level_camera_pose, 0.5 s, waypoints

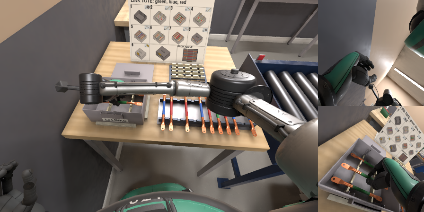R -157 429 337, 1 100 4, 12 -4 99, 0, tips 15 36 124, 17 56 126, 7 44 65, -9 41 58, -21 38 54. L -269 289 47, 33 -61 71, 89 46 -2, 21, tips 15 -29 124, 21 -64 126, 4 -65 125, -12 -65 122, -28 -67 110. Base. Head -10 49. Camera 481, 1 81 59, 100 -1 0
R461607334501600504512496599000t500500500i500500500m500500500r500500500l500500500 L433572262533439571589546498021t500500500i500500500m500500500r500500500l500500500 B500500500 E500500

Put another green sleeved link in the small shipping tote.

R461614334501600504512496599000t501509497i501490497m500500499r500499500l500501499 L433572262534439572588547498022
